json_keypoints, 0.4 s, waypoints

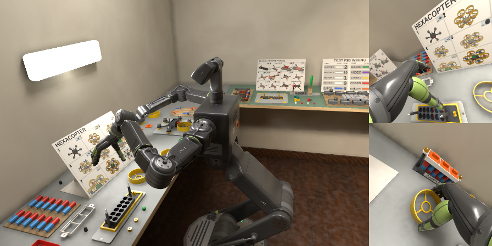R 611 -90 843, 0 0 -100, 99 -13 0, 96, tips 15 -8 124, 21 106 123, 3 101 125, -12 98 122, -28 97 106. L 402 400 1008, 0 -1 -100, -94 -35 1, 96, tips 15 12 123, 21 -106 124, 4 -106 125, -13 -107 122, -28 -104 102. Base. Camera -305 1207 1590, 36 -85 -39, -93 -36 -8
{"right": {"points": [610.7, -89.7, 962.5, 553.6, -82.5, 842.3, 668.6, -97.2, 842.7], "thumb": [15.4, -8.3, 123.8], "index": [21.1, 106.0, 123.3], "middle": [3.4, 100.8, 125.0], "ring": [-12.2, 97.6, 121.7], "little": [-27.6, 97.2, 106.0]}, "left": {"points": [402.7, 400.4, 1127.9, 347.8, 379.4, 1008.3, 456.6, 419.7, 1007.5], "thumb": [15.1, 12.0, 123.1], "index": [21.1, -105.6, 124.2], "middle": [4.0, -106.2, 125.3], "ring": [-12.6, -106.9, 121.5], "little": [-28.2, -104.4, 102.2]}, "base": [0.0, 0.0, 0.000]}

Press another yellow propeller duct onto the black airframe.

{"right": {"points": [610.7, -89.7, 962.6, 562.7, -83.6, 842.4, 659.7, -96.0, 842.8], "thumb": [15.4, 24.0, 126.2], "index": [20.2, 91.3, 127.0], "middle": [4.5, 85.5, 125.8], "ring": [-12.3, 98.1, 121.7], "little": [-27.8, 99.1, 105.1]}, "left": {"points": [402.8, 400.5, 1127.9, 347.9, 379.4, 1008.2, 456.7, 419.7, 1007.5]}}
